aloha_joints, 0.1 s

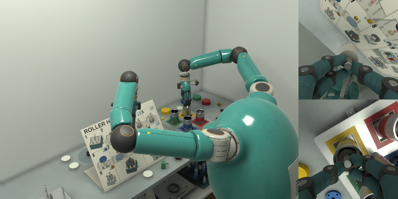R joints 108 74 -95 97 -73 81 79, 480 -287 141, -5 -1 -100, -80 60 3, 4, tips 0 -12 145, 12 10 147, -12 8 145. L joints 99 76 -58 108 -72 105 -1, 421 248 267, 1 1 -100, 52 -85 0, 3, tips 0 11 145, 12 -11 147, -12 -6 145. Torso joints 470. Base. Camera -336 1043 979, 56 -69 -46, -78 -62 -4
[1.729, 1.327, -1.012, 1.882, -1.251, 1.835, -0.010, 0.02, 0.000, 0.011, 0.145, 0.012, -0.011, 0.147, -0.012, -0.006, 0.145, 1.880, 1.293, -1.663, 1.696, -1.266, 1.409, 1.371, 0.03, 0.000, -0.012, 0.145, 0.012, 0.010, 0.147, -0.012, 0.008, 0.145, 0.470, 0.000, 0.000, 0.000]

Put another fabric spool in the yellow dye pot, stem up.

[1.728, 1.327, -1.012, 1.882, -1.251, 1.835, -0.010, 0.00, 0.000, 0.007, 0.143, 0.012, -0.003, 0.144, -0.012, -0.007, 0.145, 1.881, 1.293, -1.662, 1.696, -1.265, 1.410, 1.371, 0.00, 0.000, -0.009, 0.143, 0.012, 0.006, 0.145, -0.012, 0.009, 0.145, 0.470, 0.000, 0.000, 0.000]
